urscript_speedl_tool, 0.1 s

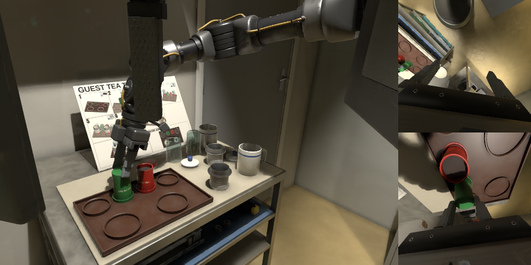R -197 338 597, -27 94 -22, 64 0 -77, 43. L -53 53 138, 0 100 0, -24 0 -97, 110. Base. Camera 442, 1 36 93, 100 -2 0

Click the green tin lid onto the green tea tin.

speedl(in_tool([0.000, 0.000, 0.000, 0.00, 0.00, 0.00]), a=5) # right
rq_move(122) # right
speedl(in_tool([0.000, 0.000, 0.000, 0.00, 0.00, 0.00]), a=5) # left
rq_move(0) # left
set_base([0.000, 0.000, 0.00])
